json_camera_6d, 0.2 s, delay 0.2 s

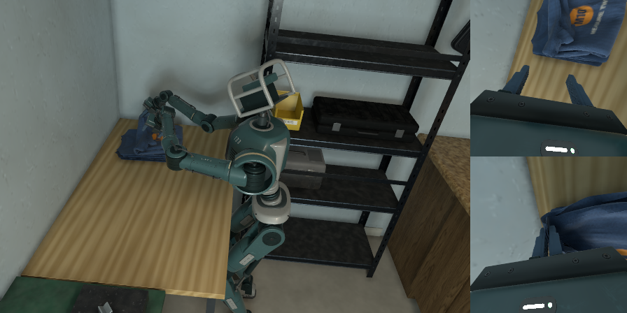R -534 -235 2214, -74 48 47, 67 61 43, 5. L -410 -122 1887, -50 36 79, 85 39 36, 73. Base. Camera 2025, 9 -83 -55
{"right": {"position": [-0.534, -0.235, 2.214], "rotation": [0.080, -0.634, 0.769, 0.671, 0.605, 0.429], "gripper": 0.005}, "left": {"position": [-0.410, -0.122, 1.887], "rotation": [0.179, -0.849, 0.496, 0.848, 0.389, 0.359], "gripper": 0.073}, "base": [0.000, 0.000, 0.000]}

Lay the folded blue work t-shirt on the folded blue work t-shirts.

{"right": {"position": [-0.550, -0.215, 2.228], "rotation": [0.109, -0.633, 0.767, 0.646, 0.632, 0.429], "gripper": 0.002}, "left": {"position": [-0.410, -0.121, 1.887], "rotation": [0.179, -0.850, 0.496, 0.848, 0.389, 0.360], "gripper": 0.095}, "base": [0.000, 0.000, 0.000]}
